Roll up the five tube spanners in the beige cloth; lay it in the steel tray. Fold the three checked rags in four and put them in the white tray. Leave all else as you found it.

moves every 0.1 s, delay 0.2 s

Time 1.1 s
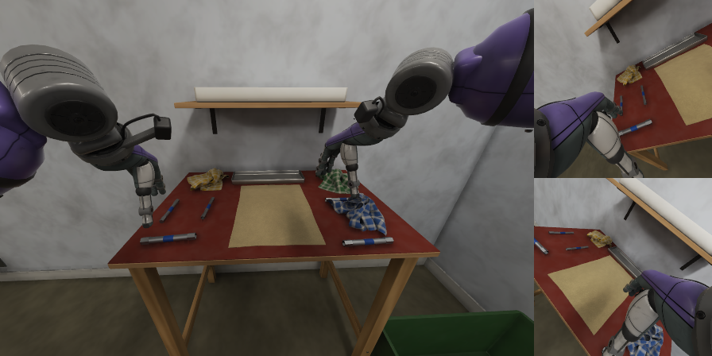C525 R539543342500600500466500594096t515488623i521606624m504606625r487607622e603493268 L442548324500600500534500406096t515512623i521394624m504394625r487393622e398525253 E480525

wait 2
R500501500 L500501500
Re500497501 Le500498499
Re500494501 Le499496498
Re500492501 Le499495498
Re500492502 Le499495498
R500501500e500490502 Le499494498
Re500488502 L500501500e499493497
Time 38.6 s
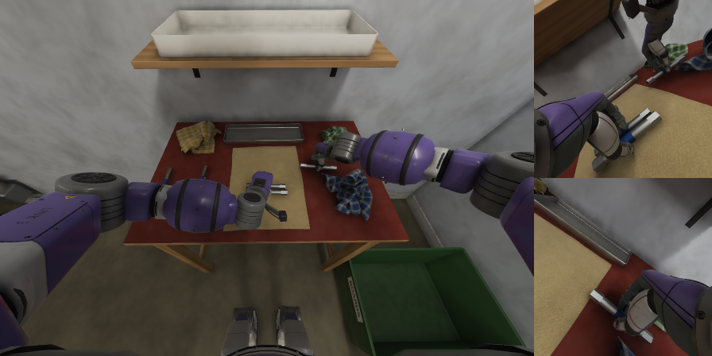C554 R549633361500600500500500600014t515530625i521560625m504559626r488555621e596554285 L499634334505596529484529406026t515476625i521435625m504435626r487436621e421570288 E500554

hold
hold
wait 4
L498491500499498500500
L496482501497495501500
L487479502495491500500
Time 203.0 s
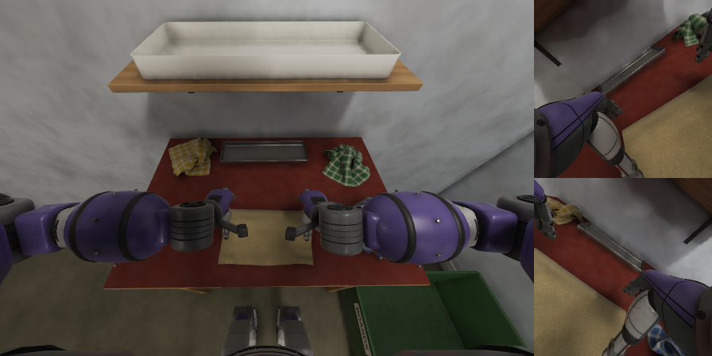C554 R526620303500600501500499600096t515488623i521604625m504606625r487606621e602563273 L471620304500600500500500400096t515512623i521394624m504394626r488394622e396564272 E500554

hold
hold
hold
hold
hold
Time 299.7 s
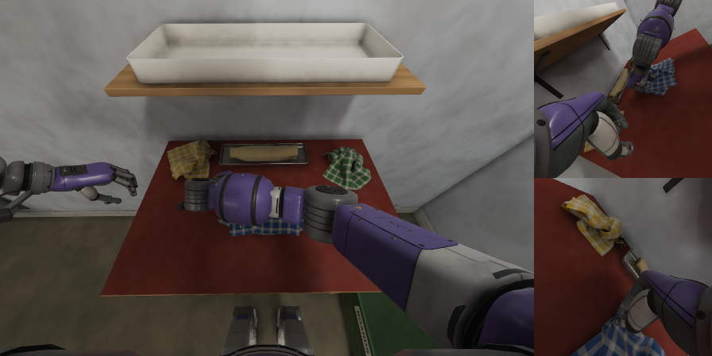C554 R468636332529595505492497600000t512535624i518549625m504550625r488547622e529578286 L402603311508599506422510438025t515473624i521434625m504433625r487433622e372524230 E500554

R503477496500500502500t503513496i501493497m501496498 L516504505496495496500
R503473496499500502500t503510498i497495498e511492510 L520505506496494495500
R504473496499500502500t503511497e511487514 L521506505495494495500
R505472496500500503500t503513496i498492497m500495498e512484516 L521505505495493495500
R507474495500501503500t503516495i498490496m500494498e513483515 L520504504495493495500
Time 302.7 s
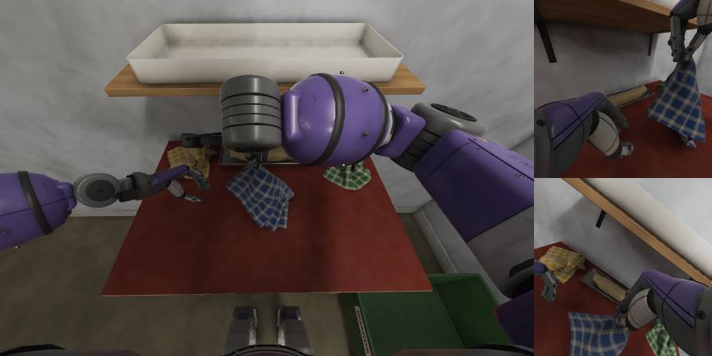C554 R491577320500600503500497600000t513537625i521548625m504549626r488547622e564547304 L452610317557582491471510405025t515473624i521434625m504433625r487433622e375538248 E500554

hold
hold
hold
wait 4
R501499500500498500500e504495501
R501498500501494500500e509490501
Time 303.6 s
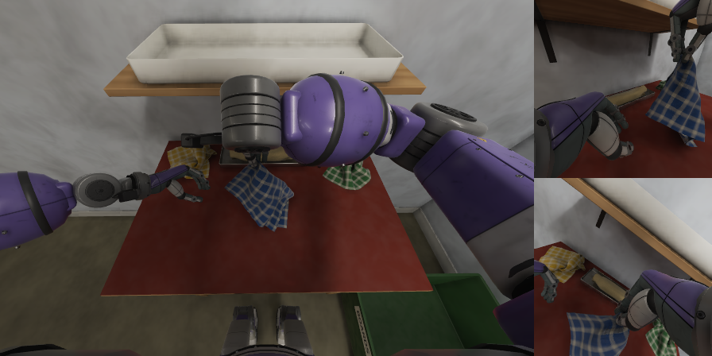C554 R491577320500600503500497600000t513537625i521548625m504549626r488547622e564547304 L452610317557582491471510405025t515473624i521434625m504433625r487433622e375538248 E500554

R502498499501490500500e514486500
R502497499500488501500
R502497499500487501500
R502496500501486501500
R502496499501486500500
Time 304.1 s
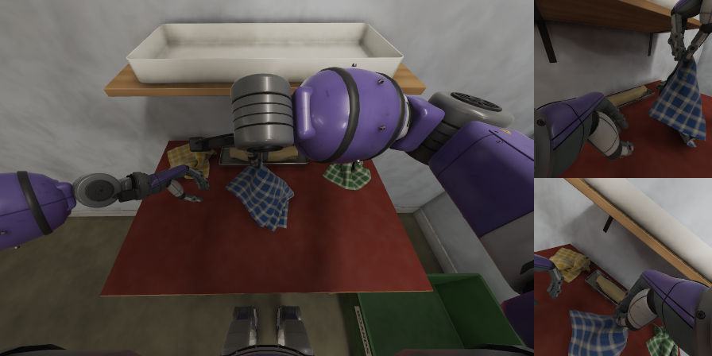C554 R492576320499600504488496599000t513537625i521548625m504549626r488547622e569543303 L452609317557582491471510405025t515473624i521434625m504433625r487433622e375538248 E500554

R502496499500486500500
R502497499500486501500
R503497500501486501500
R503497499501487500500
R502496499501487500500
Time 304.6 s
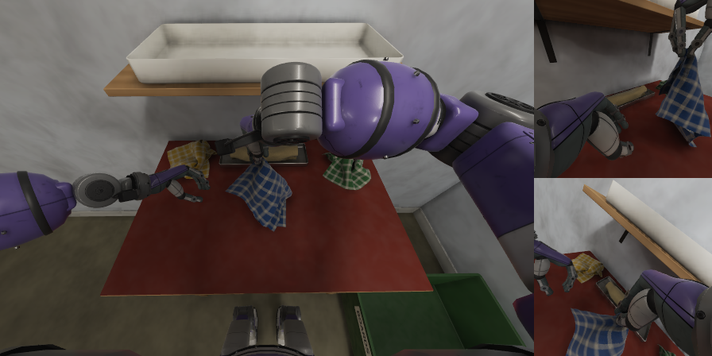C554 R492575320498600504463495593000t513537625i521548625m504549626r488547622e577542301 L452609317557582491471510405025t515473624i521434625m504433625r487433622e375538248 E500554

R502496499500486501500
R502497500500486501500
R502497500501487501500
R502497500501487500500
R503497499501486500500
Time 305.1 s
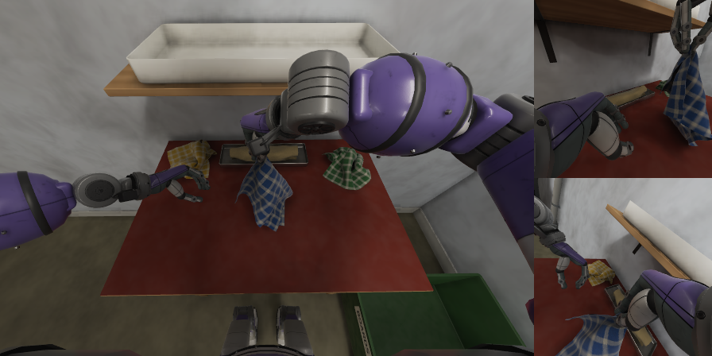C554 R494573319496600505443494582000t513537625i521548625m504549626r488547622e585541297 L452609317557582491471510405025t515473624i521434625m504433625r487433622e375538248 E500554

R503496500500487501500
R502497500500489501500
R501498500500492500500
R500499499500496500500
hold
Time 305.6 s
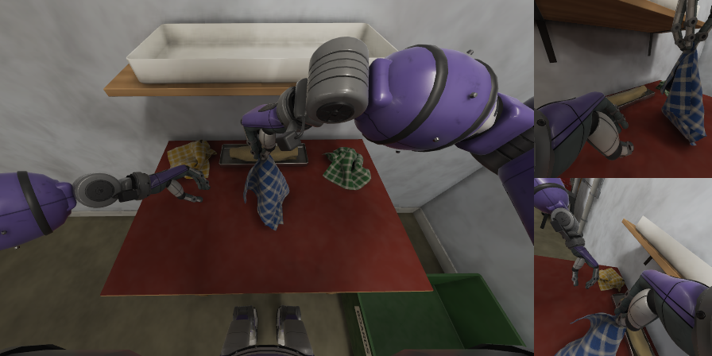C554 R495571319494600505425492565000t513537625i521548625m504549626r488547622e590540294 L452609317557582491471510405025t515473624i521434625m504433625r487433622e375538248 E500554

hold
R500500500500500500500
hold
hold
hold
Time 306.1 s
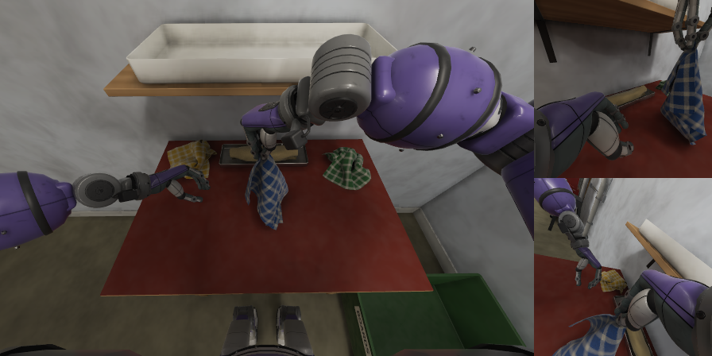C554 R495571319494600505422492562000t513537625i521548625m504549626r488547622e591540294 L452609317557582491471510405025t515473624i521434625m504433625r487433622e375538248 E500554

hold
hold
hold
hold
hold
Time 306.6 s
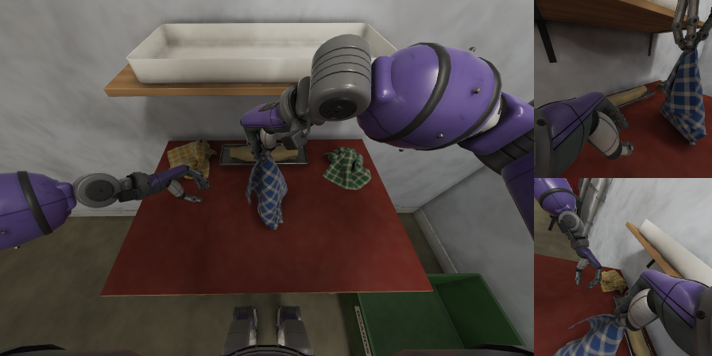C554 R495571319494600505422492562000t513537625i521548625m504549626r488547622e591540294 L452609317557582491471510405025t515473624i521434625m504433625r487433622e375538248 E500554

hold
hold
hold
R500500500500502500500 L500499500
R500500501500506500500 L500497500500499499500
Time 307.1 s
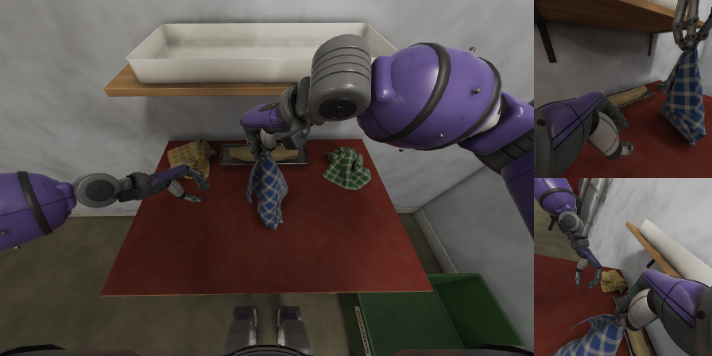C554 R495571319494600505422492562000t513537625i521548625m504549626r488547622e591540294 L452609317557582491471510405025t515473624i521434625m504433625r487433622e375538248 E500554

R500500501500509499500 L500494499500498498500
R499500500500512499500 L500493499500497497500
R499500500500513500500 L500492499500497497500
R499500500500513500500 L501493499500498497500
R499500501499513500500 L501492500501498497500
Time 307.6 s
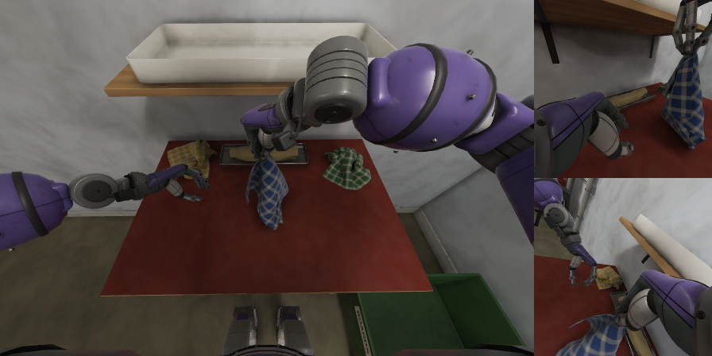C554 R495571319495600505430493571000t513537625i521548625m504549626r488547622e589540295 L452607317559581493473511404025t515473624i521434625m504433625r487433622e375537247 E500554

R499500501499513499500 L500492500500497496500
R499500501500513499500 L500492499500497496500
R499500500500512500500 L500493499500497497500
R499500500500512500500 L501493499500498497500
R499500501500513499500 L501492499500498497500
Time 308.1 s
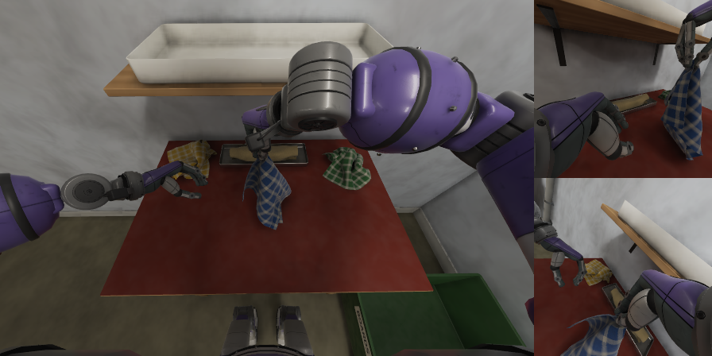C554 R494571320497600506449493586000t513537625i521548625m504549626r488547622e583540298 L452603316564577496479512403025t515473624i521434625m504433625r487433622e374536244 E500554

R499500501500513499500 L500493499500497497500
R499500500499513500500 L500493499500497497500
R499500500499513500500 L501492499500497497500
R499500501500513499500e486496506 L501492500501498497500
R499500501500513499500e487489507 L500492500501497497500
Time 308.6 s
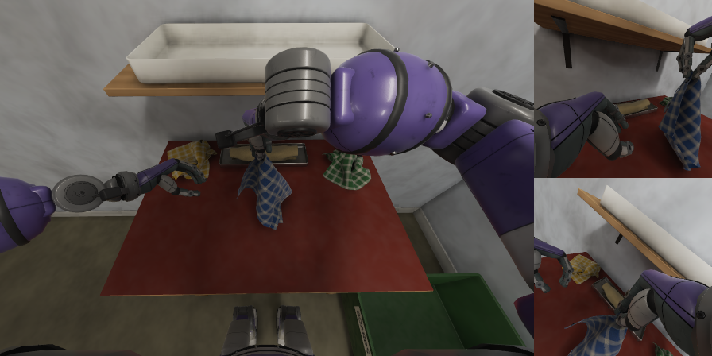C554 R494571320498600506470494595000t513537625i521548625m504549626r488547622e576541301 L453599316568573499484513402025t515473624i521434625m504433625r487433622e374534242 E500554

R499500501500512500500e489485506 L500493499500497497500
R499500500499510500500e491486505 L501494499500498497500
R500499500500508500500 L501496500500499498500
Re496494502 L500498500
hold
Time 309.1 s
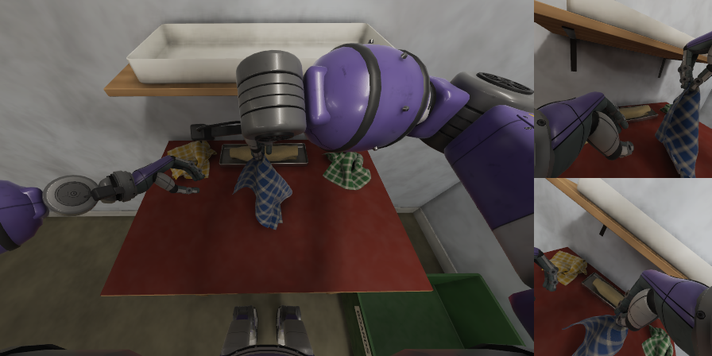C554 R494571320499600505492495600000t513537625i521548625m504549626r488547622e570536304 L453595316572570503489515402025t515473624i521434625m504433625r487433622e373533240 E500554

hold
R500500500
hold
hold
hold
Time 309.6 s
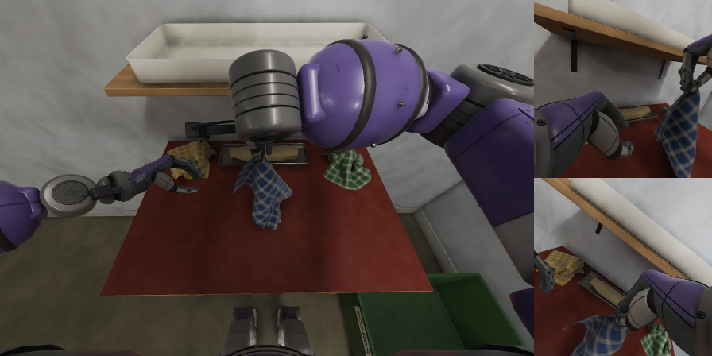C554 R494571320500600505495494600000t513537625i521548625m504549626r488547622e569534305 L453595316572569503490515402025t515473624i521434625m504433625r487433622e373533240 E500554

hold
hold
hold
hold
hold
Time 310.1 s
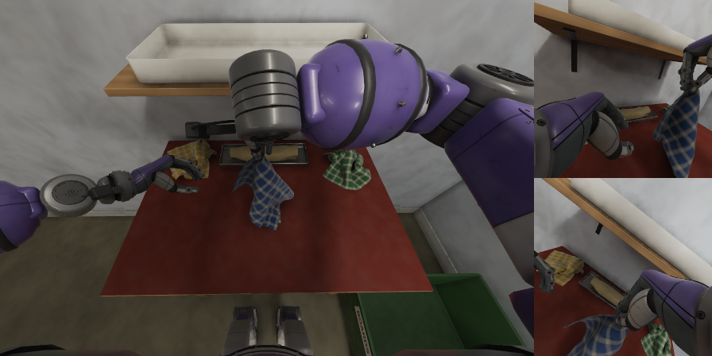C554 R494571320500600505495495600000t513537625i521548625m504549626r488547622e569534305 L453595316572569503490515402025t515473624i521434625m504433625r487433622e373533240 E500554

hold
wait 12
Le500503498
Le500503497
Le500505497
Le500506496
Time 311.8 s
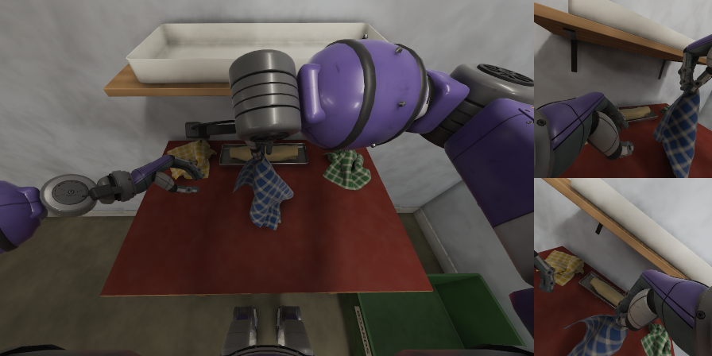C554 R494571320500600505495495600000t513537625i521548625m504549626r488547622e569534305 L453594316572569503490515402025t515473624i521434625m504433625r487433622e373533239 E500554

Le500507496
Le500503498
Le500503498
Le500503498
Le501513492
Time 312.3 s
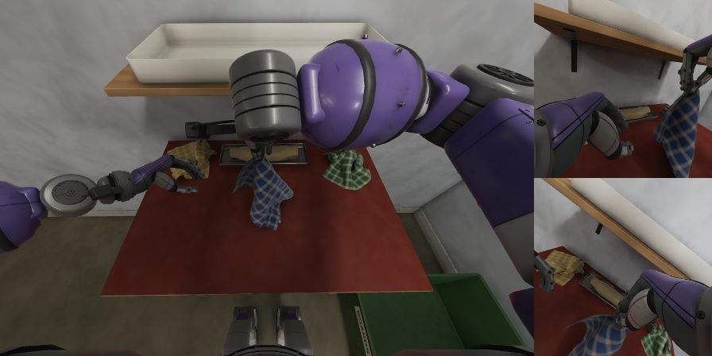C554 R494571320500600505495495600000t513537625i521548625m504549626r488547622e569534305 L453594316572569503490515402025t515473624i521434625m504433625r487433622e373533239 E500554

Le501515490
L501500500e501519488
Le502523485
L501501499499500501500t500503500i500497500m500497500r500497500e501525485
L503502500497499503500e502523488
L501505501494496507500
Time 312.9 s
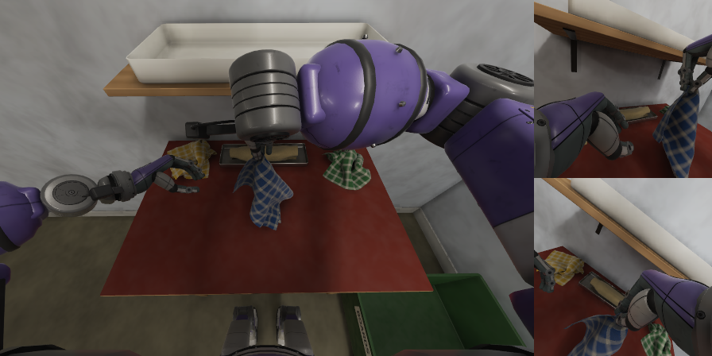C554 R494571320500600505495495600000t513537625i521548625m504549626r488547622e569534305 L453595316572569503489515402025t515473624i521434625m504433625r487433622e373534239 E500554

L498507505491492512500
L499508509490489514500
L502506509491490513500
L507504504493492509500
L509504499496490503500
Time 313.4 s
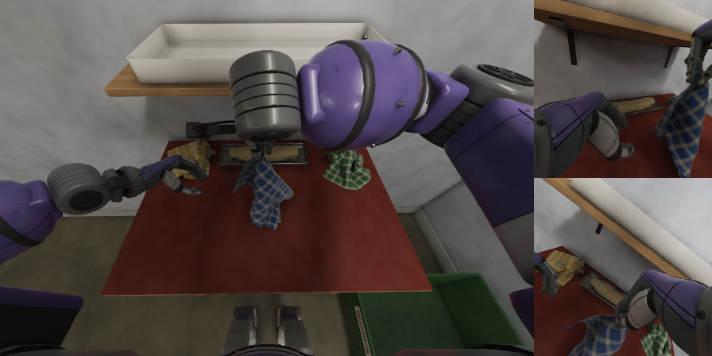C554 R494571320500600505495495600000t513537625i521548625m504549626r488547622e569535305 L455597317563577498494503400030t515476624i521431625m504431625r487430622e375547237 E500554

L510503496500487497500e507519493
L511502494502486493500
L511500494503485492500
L511500493503485492500
L511501493503485492500
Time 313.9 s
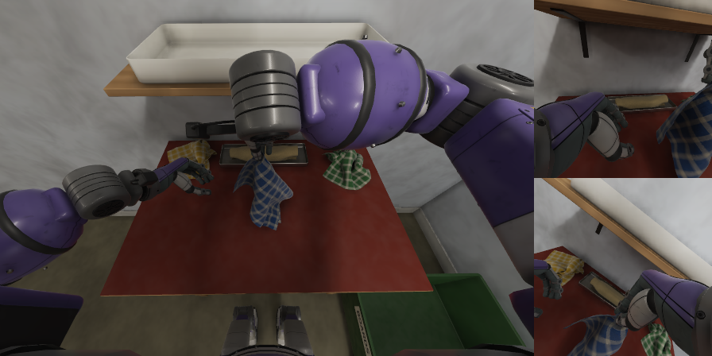C554 R494571320500600505495495600000t513537625i521548625m504549626r488547622e569535305 L459599317561579506514497401030t515476624i521431625m504430625r487430622e380559235 E500554

L512501493504486491500
L512500493505486491500
L512499493507488491500
L512498494508488491500
L513499494509488491500
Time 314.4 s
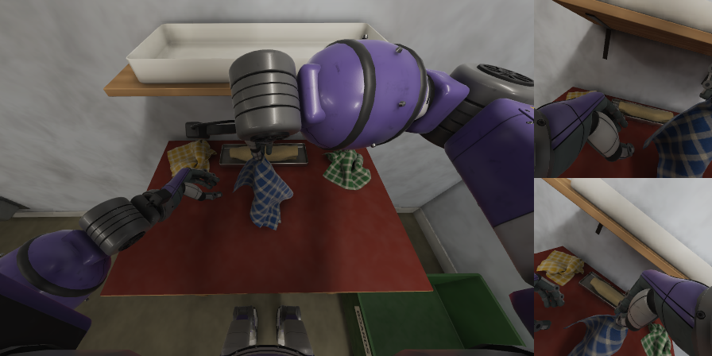C554 R494571320500600505495495600000t513537625i521548625m504549626r488547622e569534305 L465599314568568528539499408030t515476624i521431625m504430625r487430622e392577222 E500554

L514500495508490492500
L516503499506492494500
L517506505504495496500e535517491
L515508508e523512502
L511507507e511508506
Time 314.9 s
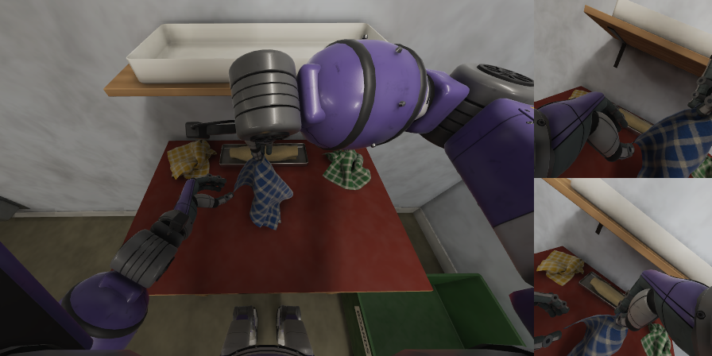C554 R494571320500600505495495600000t513537625i521548625m504549626r488547622e569534305 L472598312570552550556504417030t515476624i521431625m504430625r487430622e413590206 E500554

L505504504e505504504
L501502501500500500500e501501501
R500499500500500500500 Le499500500
hold
hold
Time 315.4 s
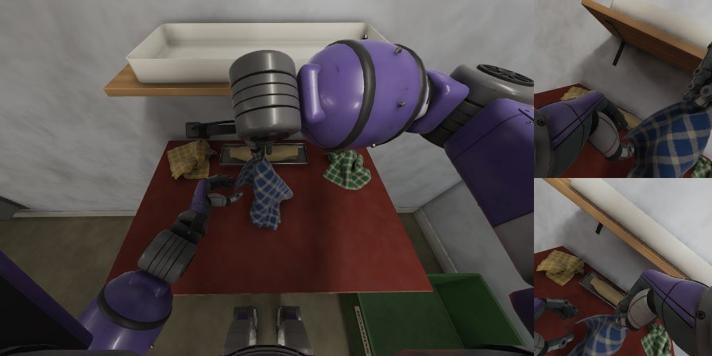C554 R494571320500600505495495600000t513537625i521548625m504549626r488547622e569534305 L477600315569550552557505418030t515476624i521431625m504430625r487430622e420594206 E500554

hold
hold
hold
hold
hold
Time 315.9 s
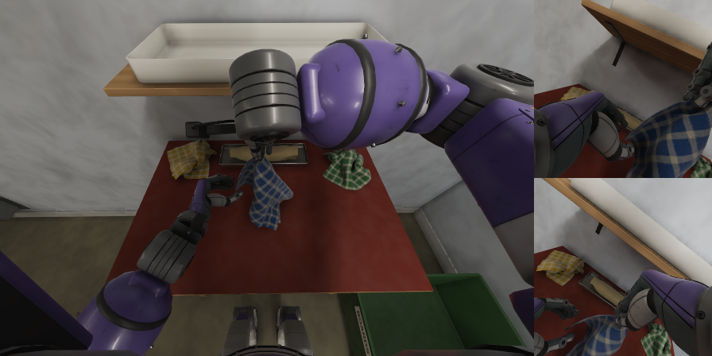C554 R494571320500600505495495600000t513537625i521548625m504549626r488547622e569534305 L477600315569550552557505418030t515476624i521431625m504430625r487430622e420594207 E500554

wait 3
Lt500498500i500502500m500501500r500502500
Lt500494500i500505500m500505500r500505500
Li500505500r500505500
Lt500495500i500505500m500505500r500505500
Lt500496500i500505500m500505500r500506500
Lt500496500i500505500m500505500r500505500
Lt500496500i500506500m500505500r500506500
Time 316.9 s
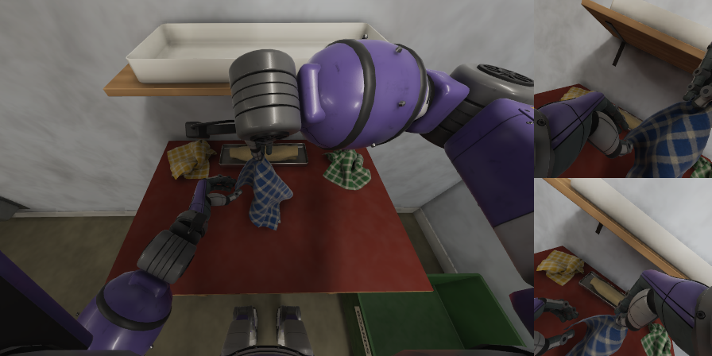C554 R494571320500600505495495600000t513537625i521548625m504549626r488547622e569535305 L477600315569550552557505418019t515470624i521436626m504436625r487436622e420594206 E500554

Lt500496500i500506500m500505500r500506500
Lt499496500i500506500m500505500r500506500
Lt499496500i500506500m500505500r500506500
Lt500495500i500506500m500505500r500505500
Lt500495500i500506499m500505500r500506500
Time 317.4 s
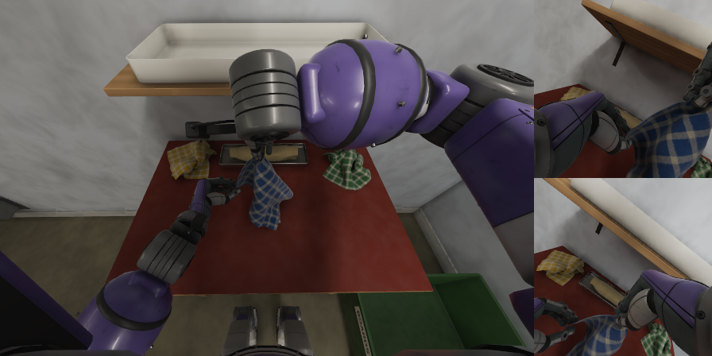C554 R494571320500600505495495600000t513537625i521548625m504549626r488547622e569535305 L477600315569550552557505418005t515464624i521445626m504444625r487445622e420594206 E500554

Lt500495500i500506498m500505500r500505500
Lt500494500m500505500
Lt500493500m500505500
Lt501494499i499502500m500502499
Lt501486495i498507498m501505498
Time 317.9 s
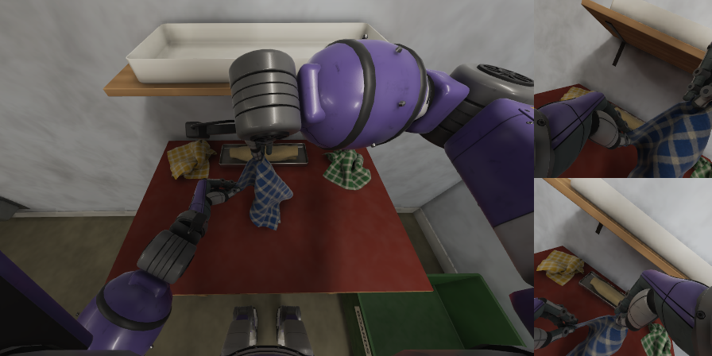C554 R494571320500600505495495600000t513537625i521548625m504549626r488547622e569535305 L477600315569550552557505418000t515461626i522450625m504450626r487453622e420594206 E500554

Lt502476491i498514495m501509496
Lt503472489i498516493m501510495
hold
hold
Lt502476490
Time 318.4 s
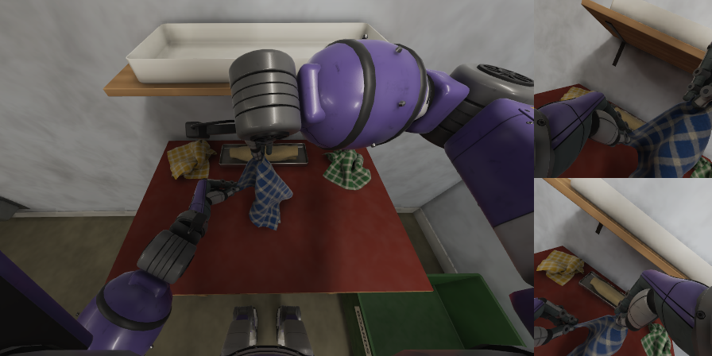C554 R494571320500600505495495600000t513537625i521548625m504549626r488547622e569535305 L477600315569550552557505418000t515457625i524450626m504452626r487453622e420594206 E500554

Ri499493497 Li494514494
Rt503505498i499501500m500502499r499506500
Rt502495499i500513501m500514500r499514500
Rt502488500i500520502m500516500r500517500
Rt502487500i500521500m500518500r500518500 Li493512495
Rt501491500i500513499m500510499r501510500
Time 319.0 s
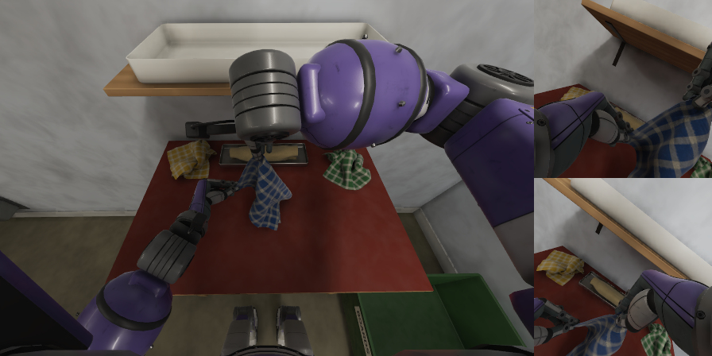C554 R494571320500600505495495600004t514535624i521553626m504556626r487556622e569535305 L477600315569550552557505418000t515455625i527452625m504452626r487453622e420594207 E500554

Ri500505499r500506500
hold
Ri500499500
hold
hold
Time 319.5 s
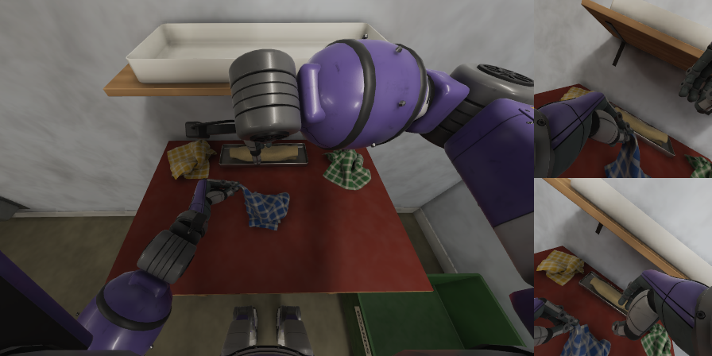C554 R494571320500600505495495600031t515524624i521570625m504569625r487570622e569534305 L477600315569550552557505418000t515455625i526452625m504452626r487453622e420594207 E500554

hold
hold
R505497500500499500500e508490498
R512494501500497500500e518483495
R521494502500494500500e530486490
R527499501499493501500e538496485
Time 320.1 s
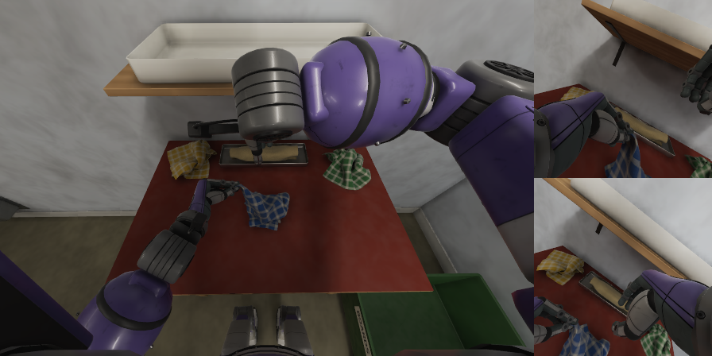C554 R495570320500600505494495600030t515524624i521569625m504569625r487570622e570533305 L477600315569550552557505418000t515455625i526452625m504452626r487453622e420594207 E500554

R531503501499493502500 L499498502499502501500
R532506501500493502500 L497495504498505503500
R532508502500492502500e542511471 L495492506496508505500
R531508502499492502500 L494490507494510507500
R532510501499493502500 L493489508494511508500
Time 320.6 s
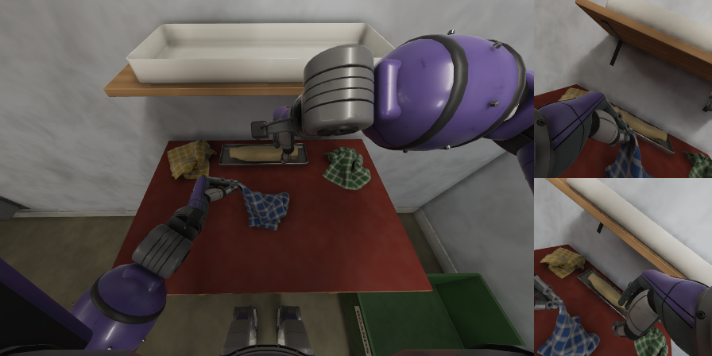C554 R508571321497600505483495598030t515524624i521569625m504569625r487570622e589531296 L477600316570552549555505416000t515455625i526452625m504452626r487453622e416593210 E500554

R532511500500493502500 L493488509494512508500
R530514499500493503500 L493489508494512508500
R527516499499494504500 L494487508495512508500
R526520498498494505500 L496483507496511509500
R526521497499494506500 L498478506496510510500
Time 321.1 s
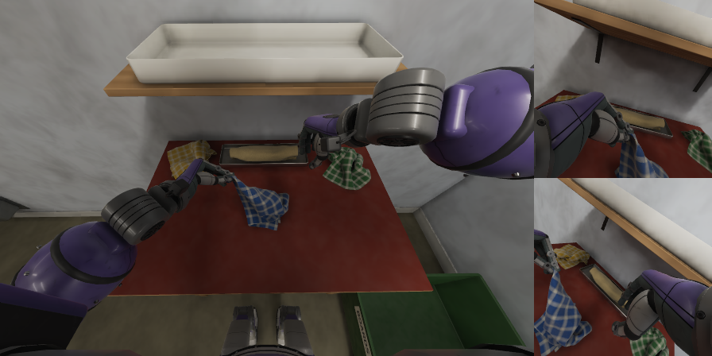C554 R525577321492600503469494595030t515524624i521569625m504569625r487570622e609535278 L473594319570567527534502406000t515455625i526452625m504452626r487453622e398584229 E500554

R526523497499494506500 L499474506497510511500e487476538
R525523497499494506500 L499472505498510511500e491477537
R523524497499495507500 L499471505498510512500
R521525496499496507500 L500472505498510512500
R519526495498497507500 L501470506499510512500
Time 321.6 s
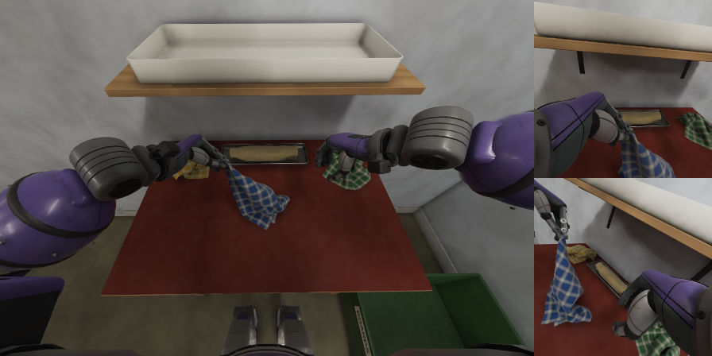C554 R537587320483599500460493591030t515524624i521569625m504569625r487570622e620535258 L472584322561579513518501402000t515454625i526452625m504452626r487453622e390572248 E500554

R515526495498498507500 L501471504499510511500
R512523496499499506500 L502468502500510511500
R508517496499500504500 L504464500501509511500
R505510498 L506461498503509512500
L507460496504509511500
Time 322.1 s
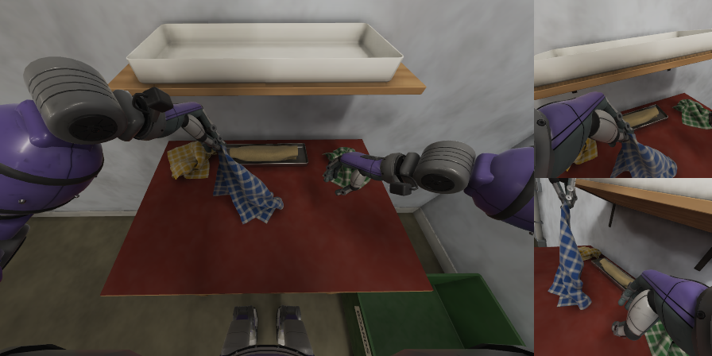C554 R546601317470595496457490590030t515524624i521569625m504569625r487570622e623535248 L471567323542591501498502400000t514454624i526452625m504452626r487453622e392563266 E500554

R500500500 L507459495505509511500
L507459495506509511500e511464529
L507459494507507510500e505455523
L508458493509506508500e501450517
L509459492510505507500e500451511
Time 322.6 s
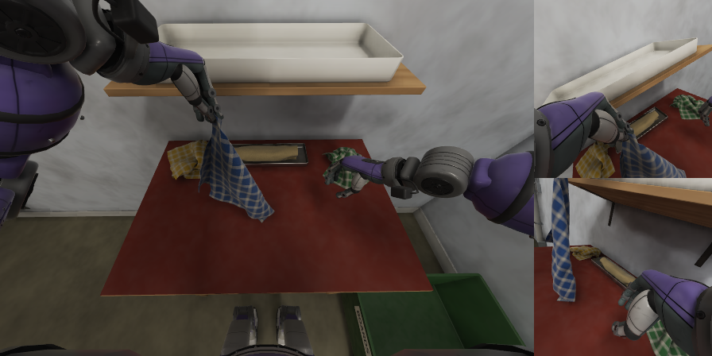C554 R547602317470595496457490590030t515524624i521569625m504569625r487570622e623536247 L474546321523597504482509402000t514453624i526452625m504451626r487453622e399550284 E500554

L509460492511505506500e501453506
L507466493510504505500e500460502
L505477495507503503500e501474501
L503487498504502501500
hold
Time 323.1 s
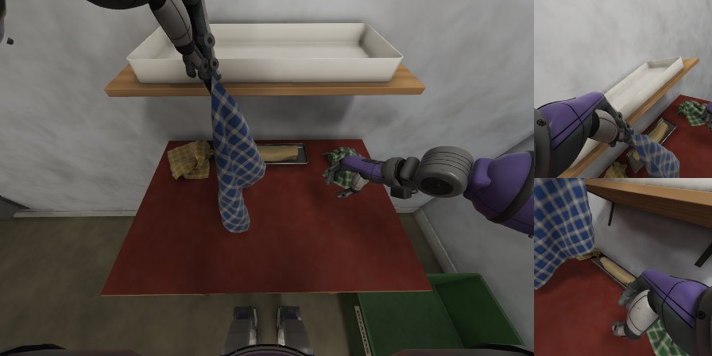C554 R546603316470595496457490590030t515524624i521569625m504569625r487570622e623536247 L478527318513597520472523407000t514453624i526452625m504451626r487453622e399525290 E500554

hold
hold
hold
hold
hold
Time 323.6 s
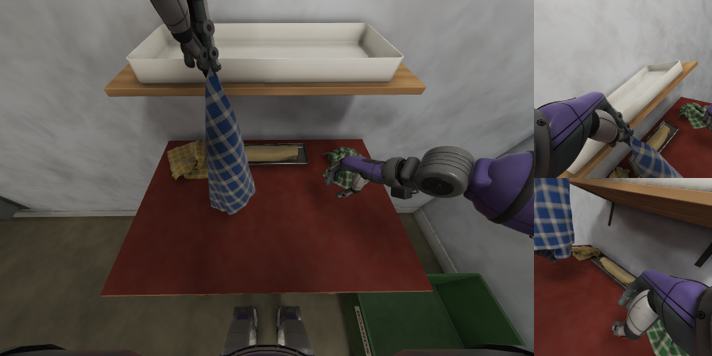C554 R547602316470595496457490590030t515524624i521569625m504569625r487570622e623536247 L478524318513597522471525408000t514452624i526452625m504451626r487453622e400522290 E500554

hold
hold
hold
hold
hold
